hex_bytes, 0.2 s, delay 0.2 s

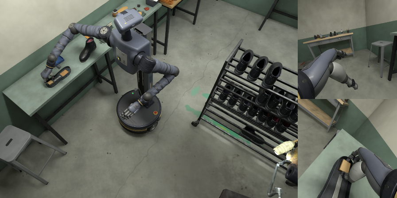R -878 1388 1047, -7 99 -12, -61 -14 -78, 24, tips 15 20 124, 15 73 125, 6 45 65, -10 42 58, -21 41 52. L -197 1414 757, -65 76 -8, 42 44 79, 96, tips 15 12 123, 21 -106 124, 4 -106 125, -13 -107 122, -28 -104 102. Base. Camera 2283, 0 85 53, 100 1 0

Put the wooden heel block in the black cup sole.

800800800800800800B548007E080380280E801800800800801810808800800800800800800800800800000800800800800800800800800800800800800800800800800800800
